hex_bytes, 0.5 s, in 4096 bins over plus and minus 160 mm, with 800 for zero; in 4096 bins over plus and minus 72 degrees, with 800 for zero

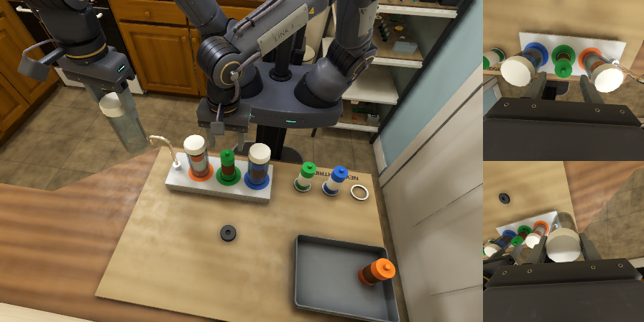R -249 344 375, 0 100 0, -94 0 33, 56. L -34 470 391, 0 100 0, -99 0 16, 61. Base. Camera 660, 1 81 58, 100 -1 0

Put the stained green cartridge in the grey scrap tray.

800800800800800800948803803AB2800800800726800800800
